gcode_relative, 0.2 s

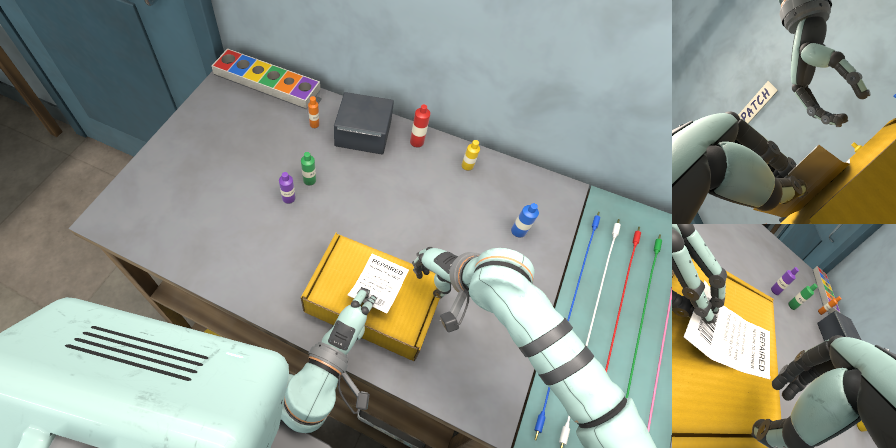R 491 -124 121, 1 1 -100, 53 85 1, 30, tips 13 18 104, 18 60 105, 3 60 105. L 423 -40 100, 85 -1 -53, -53 0 -85, 0, tips 13 -32 105, 18 -41 105, 4 -42 105. Base. Camera 109 -140 903, 46 24 -86, 44 -90 -1

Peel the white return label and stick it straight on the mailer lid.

T1 G91 G1 X-0.3 Y10.4 Z-0.8 A0.0 B0.0 C-0.3 S29.8
